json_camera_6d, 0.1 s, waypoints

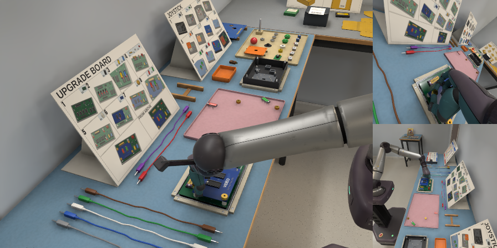R 27 164 910, 3 82 57, -12 -56 82, 3, tips 18 33 106, 19 59 108, 6 45 63, -10 42 56, -22 42 51. Base. Camera 693, -3 -82 -57
{"arm": {"position": [0.027, 0.164, 0.910], "rotation": [-0.992, 0.093, -0.088, -0.125, -0.565, 0.816], "gripper": 0.003, "thumb": [0.018, 0.033, 0.106], "index": [0.019, 0.059, 0.108], "middle": [0.006, 0.045, 0.063], "ring": [-0.010, 0.042, 0.056], "little": [-0.022, 0.042, 0.051]}, "base": [0.000, 0.000, 0.000]}

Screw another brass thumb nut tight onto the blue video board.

{"arm": {"position": [0.028, 0.166, 0.912], "rotation": [-0.993, 0.092, -0.072, -0.111, -0.567, 0.816], "gripper": 0.000, "thumb": [0.018, 0.036, 0.104], "index": [0.019, 0.054, 0.106], "middle": [0.006, 0.044, 0.063], "ring": [-0.011, 0.042, 0.056], "little": [-0.022, 0.042, 0.051]}, "base": [0.000, 0.000, -0.001]}
